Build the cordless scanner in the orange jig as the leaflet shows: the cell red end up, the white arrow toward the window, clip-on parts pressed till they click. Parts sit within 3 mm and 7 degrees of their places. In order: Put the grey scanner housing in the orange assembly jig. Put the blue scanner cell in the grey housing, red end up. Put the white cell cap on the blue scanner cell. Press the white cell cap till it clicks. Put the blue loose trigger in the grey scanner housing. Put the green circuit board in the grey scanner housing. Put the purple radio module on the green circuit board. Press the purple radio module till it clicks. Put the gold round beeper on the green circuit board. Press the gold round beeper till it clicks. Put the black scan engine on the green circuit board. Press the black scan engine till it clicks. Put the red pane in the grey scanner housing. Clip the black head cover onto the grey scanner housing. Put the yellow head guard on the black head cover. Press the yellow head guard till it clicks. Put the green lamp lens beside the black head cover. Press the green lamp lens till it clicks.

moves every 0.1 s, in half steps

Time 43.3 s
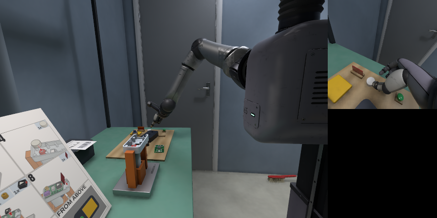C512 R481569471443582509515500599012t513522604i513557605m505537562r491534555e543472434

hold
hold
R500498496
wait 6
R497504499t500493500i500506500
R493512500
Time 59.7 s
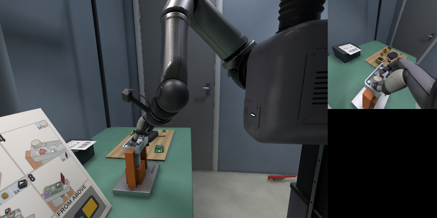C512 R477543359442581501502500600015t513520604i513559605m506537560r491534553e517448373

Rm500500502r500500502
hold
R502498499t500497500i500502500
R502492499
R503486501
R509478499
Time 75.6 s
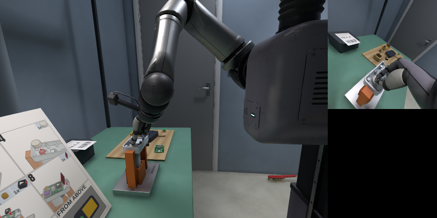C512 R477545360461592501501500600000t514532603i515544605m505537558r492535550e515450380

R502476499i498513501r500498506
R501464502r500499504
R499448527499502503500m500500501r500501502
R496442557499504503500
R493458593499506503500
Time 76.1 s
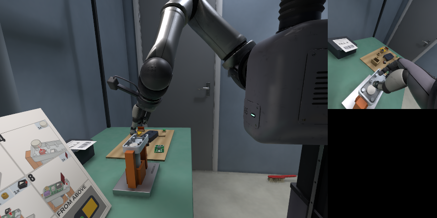C512 R476536365460592501502500600009t512524605i513555606m505536562r492534555e521446385

R491484615500506504500
R490506628500506504500
R489514631502508506500
R489516631502508506500
R490516632502508506500
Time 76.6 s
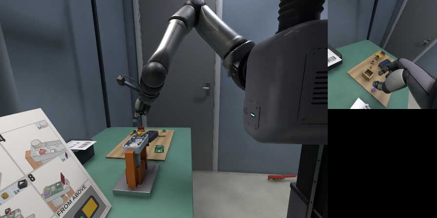C512 R473537393457590503507500600009t512523605i513555606m505536562r492534555e529446403

R490514632502508506500
R490514632500508504500
R489514631502508506500
R488514632502508506500
R489514631503508505500
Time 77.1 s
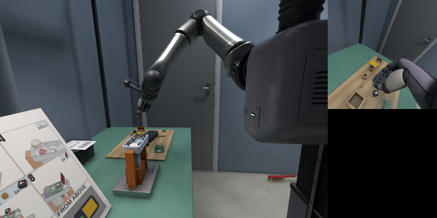C512 R471540422454588505513501599009t512523605i513555606m505536562r492534555e538451416

R488518629503508505500
R486536621502508503500
R481556610500506504500
R477578582502504503500
R475588554502502503500
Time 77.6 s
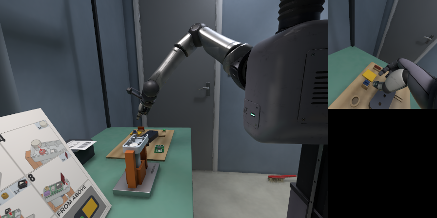C512 R467551446452587508517500599009t512523605i513555606m505536562r492534555e538460424

R479578526501502502500
R485556510
R493528500
hold
hold
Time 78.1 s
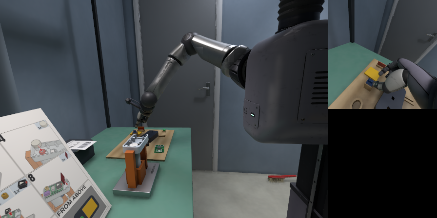C512 R464561449451587509518500598009t512523605i513555606m505536562r492534555e531468425

hold
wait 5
R497506499
R493514500
R487526501
R482534505501500502500
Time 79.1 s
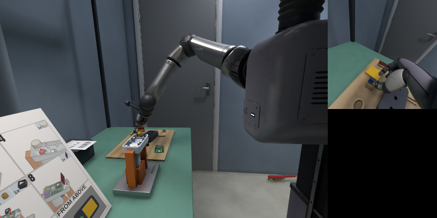C512 R463564449451587509518500598009t512523605i513555606m505536562r492534555e529469425

R482534505
R485526503
hold
R498504497
hold
hold
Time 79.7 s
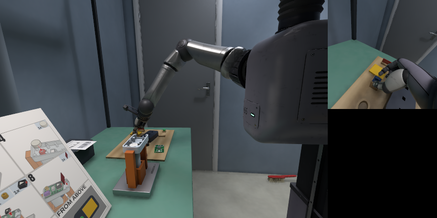C512 R460568449451587509518500598009t512523605i513555606m505536562r492534555e525474424

hold
Rt500506500i500494500
hold
Rt500506500i500494500
Rt500505500i501494500
Rt500505500i501494500
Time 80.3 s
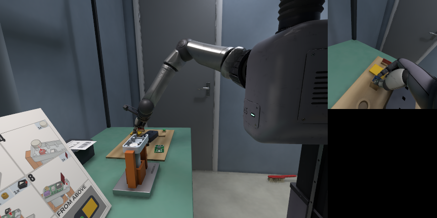C512 R460568449451586509518500598000t513530605i513548606m505536562r492534555e525474424

Rt500506500i501493499
Rt500504498i500495498
Rt500508497i501492497m500500498r500500498
Rt501511496i502490496m500500497
Rt500507498i501494498r500500497
Rt500508497i501493497m500500497
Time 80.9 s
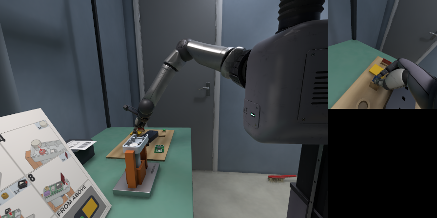C512 R460568449451587509518500598000t513531605i514546606m505537560r492534553e525474424

Rt500506498i501495498r500500498
Rm500500497r500500498
hold
Rr500501498
hold
R500496500
R500490500
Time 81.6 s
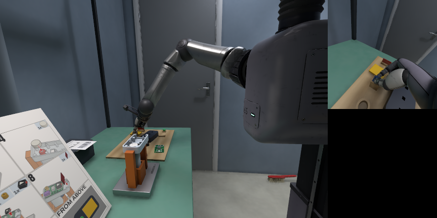C512 R460568449451587509518500598000t513531605i514546606m505537556r492535549e525474424

R500480500
R502468499
R501456497
R501448497
R502432492
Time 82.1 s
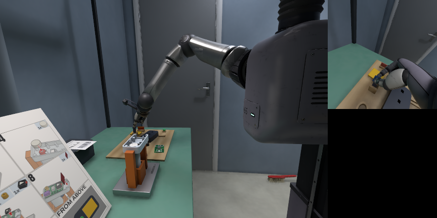C512 R460560450451586509518500598000t513531605i514546606m505537556r492535549e528469424

R504410483
R508400461
R514404434
R520424406i500493498
R524448387500498500500t500508497i501492497m500501499e515456471
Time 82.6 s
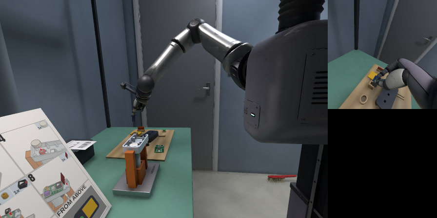C512 R463542438450586509518500598000t513531605i513546606m505537556r492535549e536457421

R527466376t501509497i502491496m500501498r500501499e501466468
R526476371t501510497i502490496r500501498
R526480371500498500500t501511496i502488495m500500498
R526482371t501512496
R526482371r500500499
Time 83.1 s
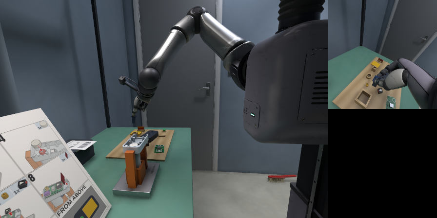C512 R468537411450586509516500599000t513531604i514546606m505537554r492536547e534450412

R527482368500498500500m500500499
R527482368
R527482368
R526482371500498500500
R526482371
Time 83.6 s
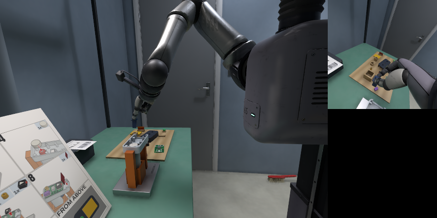C512 R474533383450586508515499599000t513531604i514546606m505537553r492536547e528445398

R524494379
R521518396500498500500
R514538426
R507542460
R502532484t501508498i501491497
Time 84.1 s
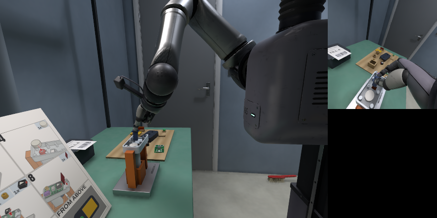C512 R478537366450586508514499599000t513531604i514546606m505537553r492536547e520446383

R501518497t500505498i500494498m500500501r500500501
Rm500500502r500499502
hold
Rm500500502
hold
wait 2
